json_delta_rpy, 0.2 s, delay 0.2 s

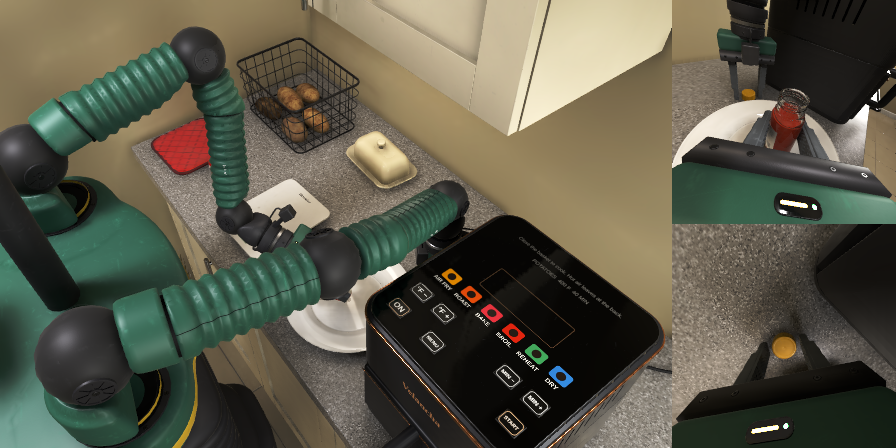R 656 -107 13, 0 0 -100, -50 -87 0, 52. L 484 -49 80, 54 -74 -39, -81 -59 0, 42. Base. Camera 168 -630 983, 31 60 -74, 87 -49 -4

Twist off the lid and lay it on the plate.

{"right": {"position": {"x": -0.4, "y": 0.1, "z": 24.8}, "rotation": {"roll": -0.1, "pitch": -0.4, "yaw": 0.0}}, "left": {"position": {"x": 1.8, "y": -0.1, "z": -4.5}, "grip": 0.30}}
